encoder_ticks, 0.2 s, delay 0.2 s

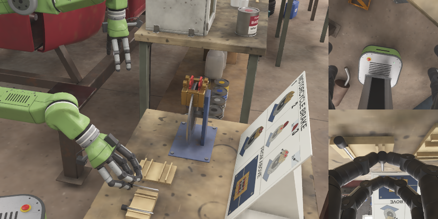R joints 28 -24 62 55 19 -56 -81, 573 -444 860, 65 -29 -70, 40 92 0, 7, tips 19 -12 146, 18 11 146, -18 5 145, -18 -5 145. L joints -16 15 71 20 129 136 -116, 580 54 987, 0 0 -100, 15 -99 -1, 126, tips 18 74 147, 18 -74 147, -18 -74 147, -18 74 147. Torso joints 738. Base. Camera 496 -1191 1520, 17 84 -51, 98 -19 3
2365,1777,2748,2676,2261,1416,1128,7,19,-12,146,18,11,146,-18,5,145,-18,-5,145,1865,2223,2855,2279,3515,3592,725,126,18,74,147,18,-74,147,-18,-74,147,-18,74,147,738,0,0,2048

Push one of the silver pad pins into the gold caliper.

2275,1735,2820,2719,2204,1327,1272,0,19,9,135,18,-20,128,-18,-22,127,-18,23,128,1865,2223,2855,2279,3515,3591,725,126,18,74,147,18,-74,147,-18,-74,147,-18,74,147,738,0,0,2048
